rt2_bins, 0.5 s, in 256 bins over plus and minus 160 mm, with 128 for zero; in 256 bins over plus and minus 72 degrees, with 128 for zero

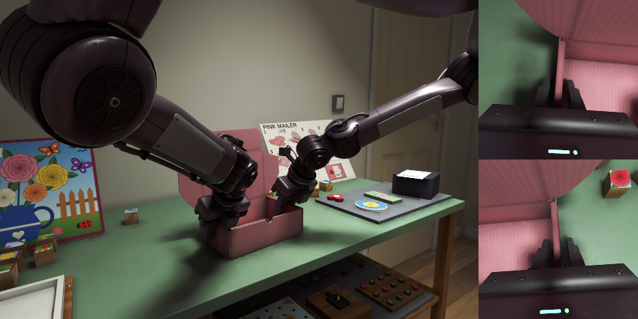R 502 -127 44, 54 3 -84, 6 -100 0, 28. L 492 89 35, 54 4 -84, 6 -100 0, 28. Base. Camera -93 346 323, 85 -49 -17, -50 -86 -3

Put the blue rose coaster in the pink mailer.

0 107 84 181 128 132 125 134 123 132 169 131 129 110 183 128 128 128
